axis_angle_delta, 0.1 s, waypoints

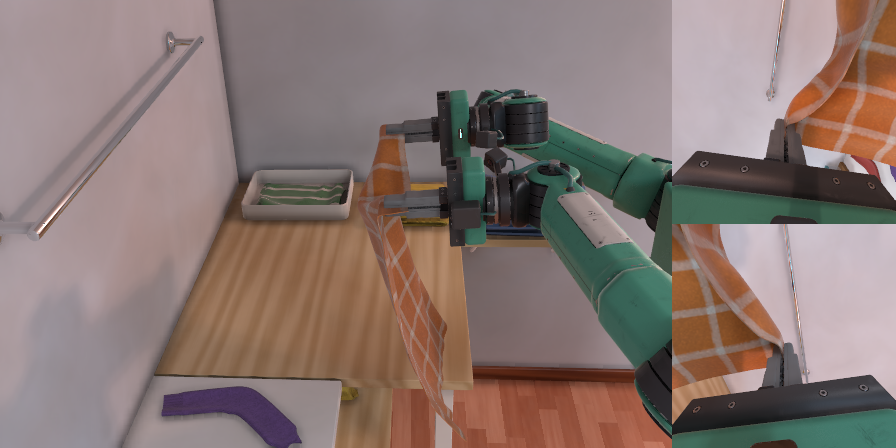R 598 -122 1324, 100 0 -7, 7 0 100, 2. L 590 114 1323, 100 0 -6, -6 0 -100, 2. Base. Camera 553 966 1807, 12 -85 -51, -99 -10 -6

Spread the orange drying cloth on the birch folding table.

right position: -0.2 0.0 0.1; gripper: 0.0
left position: -0.1 0.0 0.1; rotation: -0.10 -0.99 -0.13 0.1; gripper: 0.1
base: 0.0 0.1 0.0
